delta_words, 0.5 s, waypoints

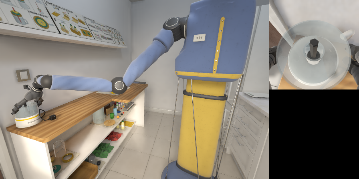R -774 351 829, -64 76 11, 20 2 98, 130, tips 0 -79 177, 15 74 178, -15 75 178. Base. Camera 1328, 0 26 97, 100 0 0

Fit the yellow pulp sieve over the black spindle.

R right 56 up 50 away 24 cw 1 open 22t500487500i500517500m500515500 B500500500
